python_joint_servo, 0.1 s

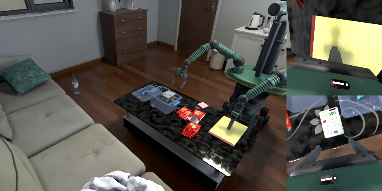R joints 65 56 22 81 7 27 -57, 508 -609 229, 47 -4 -88, -7 -100 0, 110. L joints 5 67 33 75 102 -31 -22, 701 60 183, 50 0 -87, -87 0 -50, 0. Torso joints 269. Base. Camera 1979 335 1238, -59 -59 -55, -71 71 0
right.servo_j([1.134, 0.976, 0.383, 1.415, 0.128, 0.466, -1.001])
right.gripper.move(0.110)
left.servo_j([0.079, 1.177, 0.571, 1.304, 1.782, -0.537, -0.389])
left.gripper.move(0.000)
torso.move(0.269)
base.move(0.000, 0.000, 0.000)

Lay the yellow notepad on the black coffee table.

right.servo_j([1.134, 0.975, 0.382, 1.415, 0.128, 0.467, -1.000])
left.servo_j([0.076, 1.188, 0.567, 1.296, 1.779, -0.535, -0.390])
left.gripper.move(0.001)
base.move(0.052, 0.000, 0.000)
